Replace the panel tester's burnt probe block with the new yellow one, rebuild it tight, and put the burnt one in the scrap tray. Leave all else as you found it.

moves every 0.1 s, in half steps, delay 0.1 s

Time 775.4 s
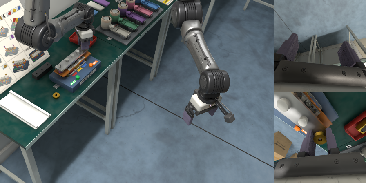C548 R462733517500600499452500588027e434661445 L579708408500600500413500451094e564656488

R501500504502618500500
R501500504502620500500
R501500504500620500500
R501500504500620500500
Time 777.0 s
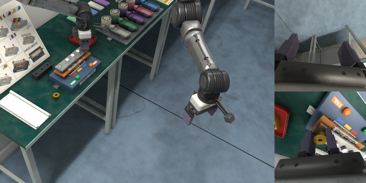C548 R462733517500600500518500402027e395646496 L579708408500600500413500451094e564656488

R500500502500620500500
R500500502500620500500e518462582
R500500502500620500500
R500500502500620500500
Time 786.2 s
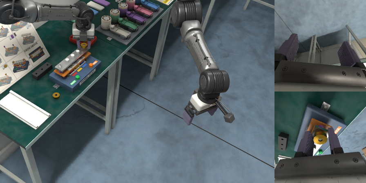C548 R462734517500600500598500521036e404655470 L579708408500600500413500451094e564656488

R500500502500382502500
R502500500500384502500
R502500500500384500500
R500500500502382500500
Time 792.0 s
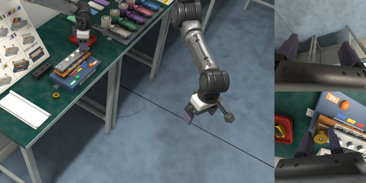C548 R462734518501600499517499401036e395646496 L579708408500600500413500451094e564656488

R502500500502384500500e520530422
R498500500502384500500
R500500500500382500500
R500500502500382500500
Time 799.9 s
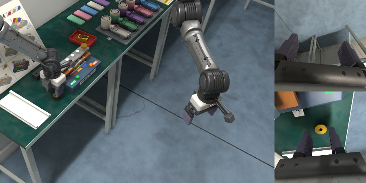C548 R439751457500600500586500450040e388640447 L579708408500600500413500451094e564656488

R500538502500500500476
R498522500
R500508500
hold
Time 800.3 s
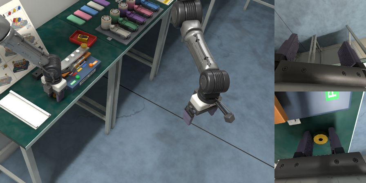C548 R439758457500600500586500450034e392645448 L579708408500600500413500451094e564656488

hold
hold
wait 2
R500490500
R500476500500496500500
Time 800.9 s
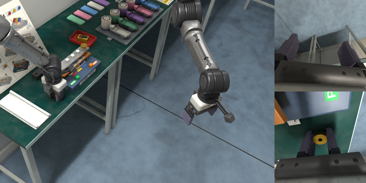C548 R439758457500600500586500450029e392645449 L579708408500600500413500451094e564656488

R498448502500470500500
R500422508500440500500
R501410514500416500500
R502412526500404500500
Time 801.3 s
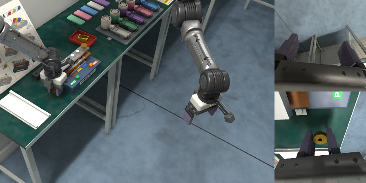C548 R439747458500600500595500470029e388639443 L579708408500600500413500451094e564656488

R504424536500398500500
R503440542500396500500
R503458544500398500500
R504470546500398500500
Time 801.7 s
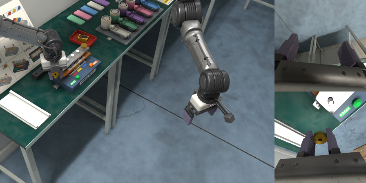C548 R440730465500600500590500543029e385632434 L579708408500600500413500451094e564656488

R504482548500398500500
R504490546500398502500
R504500540500400502500
R503506532500400500500
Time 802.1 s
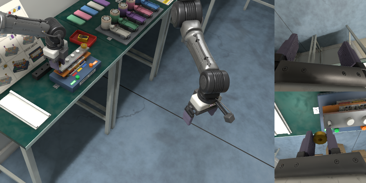C548 R440726474500600500544500590029e390635431 L579708408500600500413500451094e564656488

R503510524500400500500
R501510516500408500500
R501508506500444500500
hold
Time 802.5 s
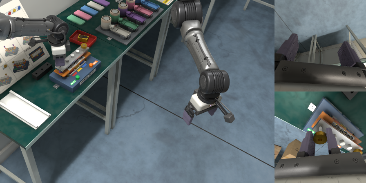C548 R441728481500600499464501593029e398639426 L579708408500600500413500451094e564656488

hold
hold
hold
R500502502
R500506502
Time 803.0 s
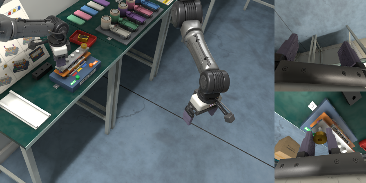C548 R441728481500600499456501590029e399639425 L579708408500600500413500451094e564656488

R500508500
R500510500
R500510500
R500510500
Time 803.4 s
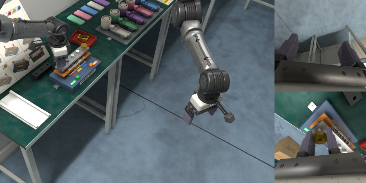C548 R441730481500600499456501590029e400640426 L579708408500600500413500451094e564656488

R500512500
R500514502502498500500
R500512502
hold
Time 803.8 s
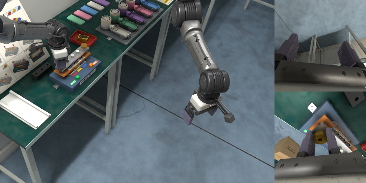C548 R441732481500600500456500590029e401641426 L579708408500600500413500451094e564656488

R500502502
hold
hold
R501500504500548500500
R501500504500596500500
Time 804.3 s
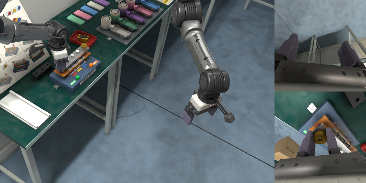C548 R441733481500600500456500590029e401641426 L579708408500600500413500451094e564656488

R500502502500614500500
R500502502502614500500
R500502502502614500500
R501502504500616500500
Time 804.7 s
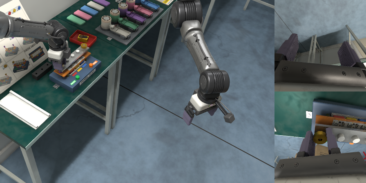C548 R441733481500600500520500598029e393640435 L579708408500600500413500451094e564656488

R501500504500616500500
R501500504502616500500
R501500504502616500500
R501500504502614500500
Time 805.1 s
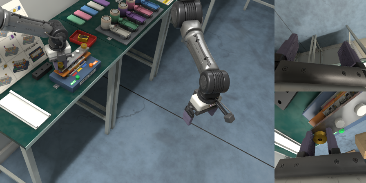C548 R441733481500600500592500540029e386639445 L579708408500600500413500451094e564656488

R501500504502614500500
R501500504500616500500
R501500504500616500500
R501502504502616500500
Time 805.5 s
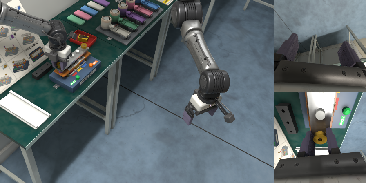C548 R441733481500600500590500457029e381637457 L579708408500600500413500451094e564656488

R503502503502616500500
R502502502500614500500
R502502502500616500500
R502502502500616500500
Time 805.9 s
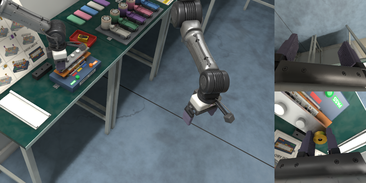C548 R441733481500600500528500404028e379636470 L579708408500600500413500451094e564656488

R502502502500616500500
R502500502500616498500
R502500502500614498500e519492590
R502500502500616500500
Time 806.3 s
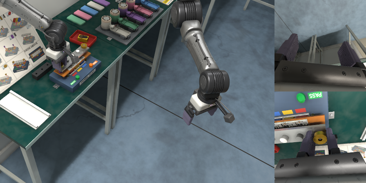C548 R441733481500600500446500416028e380634489 L579708408500600500413500451094e564656488

R502502502500616500500
R502502500500616500500
R500502500500614500500
R500502500500608500510
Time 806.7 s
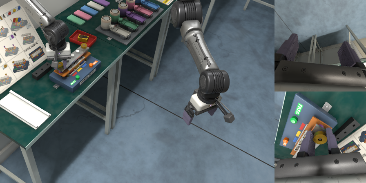C548 R441733481500600500403500475028e388632510 L579708408500600500413500451094e564656488

R500502500500568500508
R500502500500526500500
hold
hold
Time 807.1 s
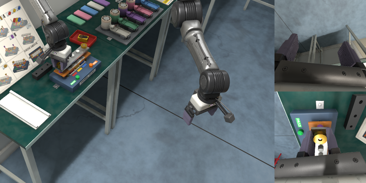C548 R441733481500600500407500536028e399632523 L579708408500600500413500451094e564656488

hold
hold
R500500500
R500500500500492500500e485500489
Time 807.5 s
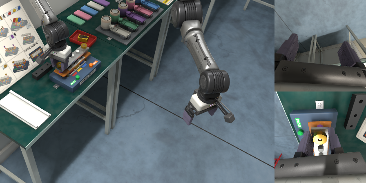C548 R441734481500600500407500537036e399632523 L579708408500600500413500451094e564656488

R500500500500450500500
R500500498500406500500
R498498498500386500500
R500500500500384500500
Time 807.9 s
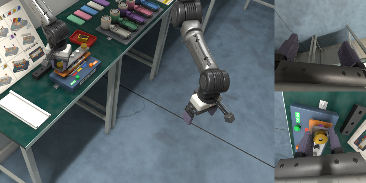C548 R441734481500600500401500512036e391632514 L579708408500600500413500451094e564656488

R500500500500384500500
R500500500502384500500
R500500500502382500500
R500500500500382500500
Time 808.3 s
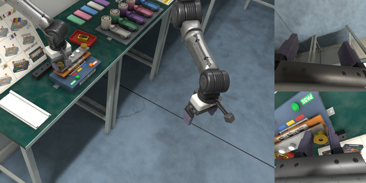C548 R441734481500600499427499431036e380634492 L579708408500600500413500451094e564656488

R500500500500384500500
R500500500502384500500
R500500500502384500500
R500500500500384500500
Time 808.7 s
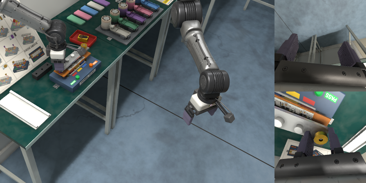C548 R441734481500600500518500402036e378636472 L579708408500600500413500451094e564656488

R500500500500384500500
R502500500500384500500
R502500500500382500500
R500500502500382500500
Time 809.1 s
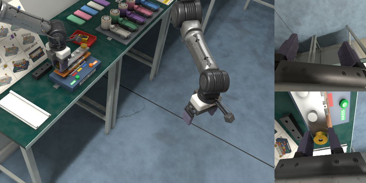C548 R441734481500600500587500451036e381637457 L579708408500600500413500451094e564656488

R500500500500384500500
R500500500500384500500
R500500500500382500500
R500498500500382500500
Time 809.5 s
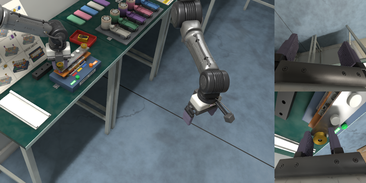C548 R441734481500600500593500536036e386639446 L579708408500600500413500451094e564656488

R502500500500382500500
R502500500500384502500
R500500502500384502500
R500500500500382500500e546506449
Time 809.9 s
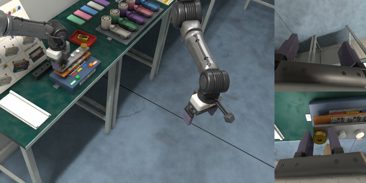C548 R441733481500600500531501595036e393640435 L579708408500600500413500451094e564656488

R500500500500382500500
R502500500500390500480
R500500500502432502500
R498500500502476502500
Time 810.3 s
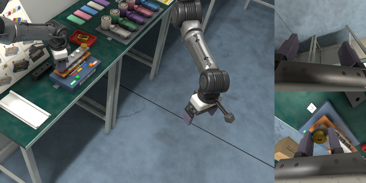C548 R441733481500600499448501585036e403642425 L579708408500600500413500451094e564656488

hold
hold
hold
hold
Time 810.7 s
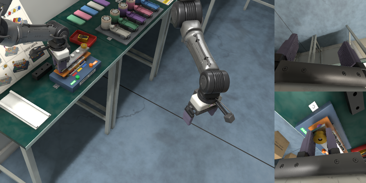C548 R441733481500600500439500579027e405642424 L579708408500600500413500451094e564656488

hold
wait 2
R500500502500548500500
R500500502500598500500
R500500502500616500500
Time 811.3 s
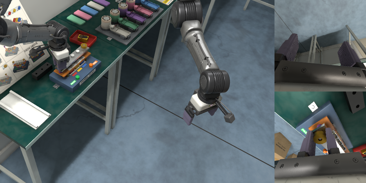C548 R441733481500600500450500587027e403642425 L579708408500600500413500451094e564656488

R500500502500616500500
R500500502500618500500
R500500502500618500500
R501500504500618500500
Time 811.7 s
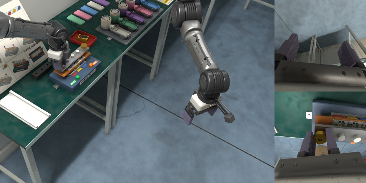C548 R441733481500600500534500594027e393640435 L579708408500600500413500451094e564656488

R501500504500618500500
R501500504500618500500
R501500504500618500500
R501500504502618500500
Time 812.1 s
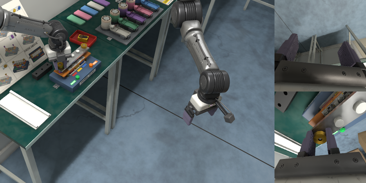C548 R441733481500600500590500544027e386639446 L579708408500600500413500451094e564656488

R501500504502618500500
R501500504500618500500
R501500504500618500500
R503500503502618500500
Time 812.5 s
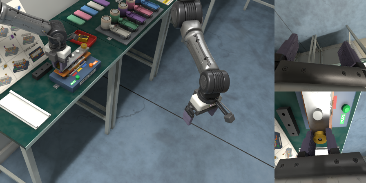C548 R441734481500600500586500450027e381637457 L579708408500600500413500451094e564656488

R503500503502618500500
R503500503500618500500
R502500502500618500500
R502500502500618498500
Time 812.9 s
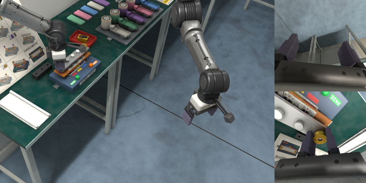C548 R441734481500600500517500401027e378636472 L579708408500600500413500451094e564656488

R502500502500618498500
R502500502500618500500
R502500502500618500500
R502500500500616498500e536492599
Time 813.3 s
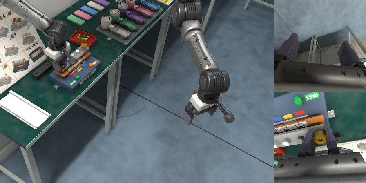C548 R441734481500600500435500424027e380634492 L579708408500600500413500451094e564656488

R502500500500618498500
R502500500500618500500
R500500500500610500510
R500500500500570498509
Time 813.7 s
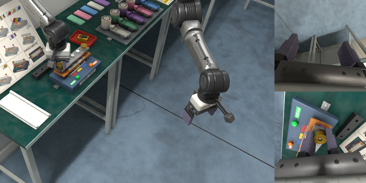C548 R441734481500600500400500500027e390632514 L579708408500600500413500451094e564656488

hold
R500500500500504500500
R500500500500492500500e490500490
R502500500500450500500e459502453
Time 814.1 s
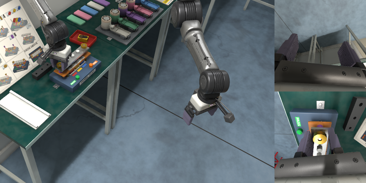C548 R441734481500600500405500531036e397632521 L579708408500600500413500451094e564656488

R500500498500406500500
R500500498500386500500
R500500500500382500500
R500500500500382500500
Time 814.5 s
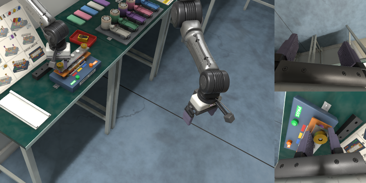C548 R441734481500600500403500474036e386633507 L579708408500600500413500451094e564656488

R500500500500384500500
R500500500500384500500
R500500500502384500500
R500500500502384500500
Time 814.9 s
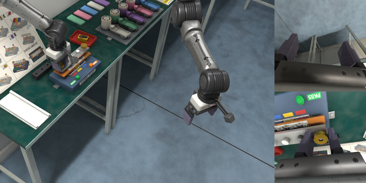C548 R441734481500600499459499409036e379635485 L579708408500600500413500451094e564656488

R500500500500384500500
R500500502500384500500
R500500500500384500500
R500500498500382500500
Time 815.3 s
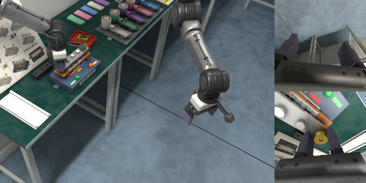C548 R441734481500600500534500406036e379636467 L579708408500600500413500451094e564656488

R500500500500382500500
R500500502500384500500
R500500500500382500500
R502500500500384500500
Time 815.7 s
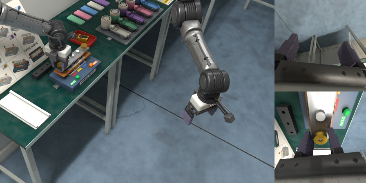C548 R441734481500600500597500477036e383638453 L579708408500600500413500451094e564656488

R502500500500382500500
R500500500500384500500
R500500500500382502500
R500500500500382502500
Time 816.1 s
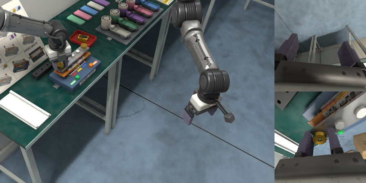C548 R441734481500600500580500561036e388639442 L579708408500600500413500451094e564656488

R502500502500382500500
R500500500500384500500
R500500500500384500500
R500500500500382500500e555508449
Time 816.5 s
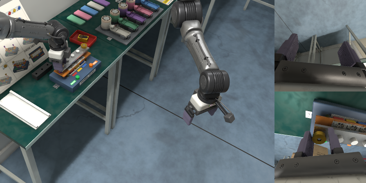C548 R441734481500600499514501599036e396641432 L579708408500600500413500451094e564656488

R500500500500390500480
R502500498500432502500
R500500500502476502500
hold
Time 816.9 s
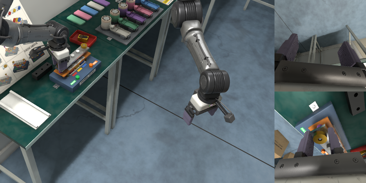C548 R441734481500600499436501576036e406642423 L579708408500600500413500451094e564656488

hold
hold
hold
hold
R500500502500550500500
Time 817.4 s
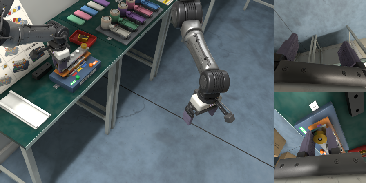C548 R441734481500600500434500575028e406642423 L579708408500600500413500451094e564656488

R500500502500598500500
R498500502500616500500
R498500502500618500500
R498500502500618500500
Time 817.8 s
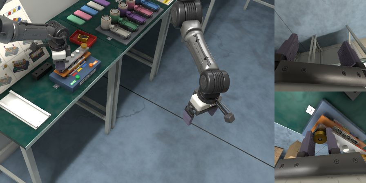C548 R441734481500600500486500599028e398641429 L579708408500600500413500451094e564656488

R498500502500618500500
R499500504500618500500
R499500504500618500500
R499500504502618500500
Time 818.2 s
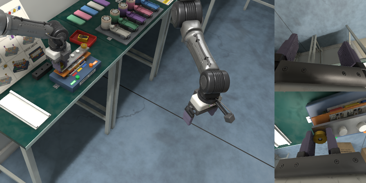C548 R441734481500600500567500574028e390640439 L579708408500600500413500451094e564656488

R501500504502618500500
R501500504502618500500
R501500504502620500500
R501500504502620500500
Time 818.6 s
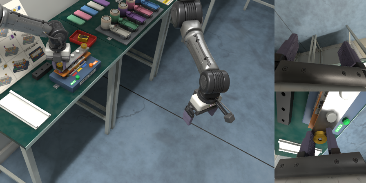C548 R441734481500600500600500496028e384638450 L579708408500600500413500451094e564656488

R501500504500618500500
R500500502500618500500
R500500502500618500500
R500500502500618500500
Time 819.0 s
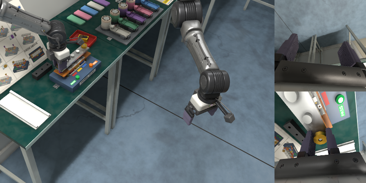C548 R441734481500600500569500427027e380637463 L579708408500600500413500451094e564656488

R500500502500618500500
R500500502502618500500
R500500502502616500500
R500500502502618500500
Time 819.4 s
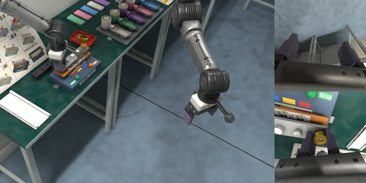C548 R441734481500600500477500403027e379635480 L579708408500600500413500451094e564656488

R500500502502618500500
R500500502502618500500
R500500502502618500500e545492603
R500500502500618500500
